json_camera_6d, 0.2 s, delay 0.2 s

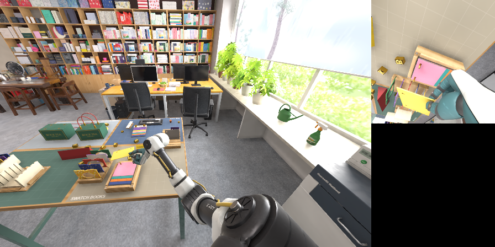R -309 178 710, -98 0 18, 6 93 36, 0, tips 15 41 125, 16 54 126, 6 44 65, -10 42 58, -21 41 53. Base. Head -46 32. Camera 712, 0 -84 -54
{"arm": {"position": [-0.309, 0.178, 0.710], "rotation": [0.164, -0.367, 0.916, 0.063, 0.930, 0.361], "gripper": 0.000, "thumb": [0.015, 0.041, 0.125], "index": [0.016, 0.054, 0.126], "middle": [0.006, 0.044, 0.065], "ring": [-0.010, 0.042, 0.058], "little": [-0.021, 0.041, 0.053]}, "base": [0.000, 0.000, 0.000], "head": [-0.798, 0.564]}

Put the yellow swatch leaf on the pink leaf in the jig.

{"arm": {"position": [-0.310, 0.179, 0.711], "rotation": [0.164, -0.366, 0.916, 0.063, 0.931, 0.360], "gripper": 0.000, "thumb": [0.016, 0.047, 0.123], "index": [0.017, 0.048, 0.123], "middle": [0.006, 0.044, 0.065], "ring": [-0.010, 0.042, 0.058], "little": [-0.021, 0.040, 0.054]}, "base": [0.027, 0.095, -0.114], "head": [-0.796, 0.564]}
